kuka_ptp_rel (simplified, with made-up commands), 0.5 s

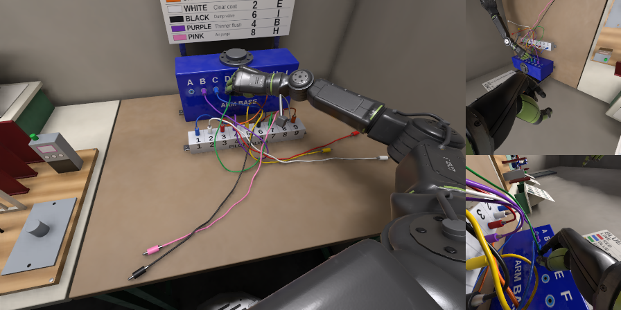R joints 55 61 -56 84 136 -26 -105, 632 -291 129, 78 16 -61, 20 85 49, 0, tips 17 42 125, 18 57 126, 6 44 65, -9 41 57, -21 40 52. L joints 133 10 -121 23 -33 89 52, 632 165 483, 81 2 -59, 38 75 54, 14, tips 15 -26 124, 15 -68 126, 6 -43 74, -10 -40 66, -21 -39 60. Torso joints 389. Base. Head -26 49. Camera 90 -35 505, 59 -29 -75, -44 -90 0

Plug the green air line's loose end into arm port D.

R: PTP_REL {A1 -0.56, A2 -0.36, A3 0.51, A4 -0.53, A5 0.17, A6 -0.26, A7 -0.66}
R: SET_middle({middle_x 0.0, middle_y 1.0, middle_z -0.8})
R: SET_ring({ring_x -1.0, ring_y 0.7, ring_z -0.4})
R: SET_little({little_x -0.4, little_y 1.0, little_z -0.8})
L: PTP_REL {A1 -0.10, A2 -0.13, A3 0.00, A4 -0.30, A5 0.01, A6 0.12, A7 -0.09}
L: GRIP(14.0)
